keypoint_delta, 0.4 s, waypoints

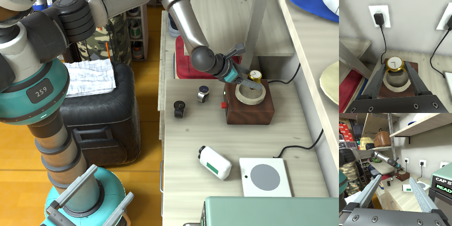R -117 582 280, 55 7 83, 81 19 -55, 80. L 275 763 739, 79 58 21, 26 -1 -96, 55. Camera 912, 0 79 62, 100 0 0

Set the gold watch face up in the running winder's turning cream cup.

R500500500 L500508498498500508502500492
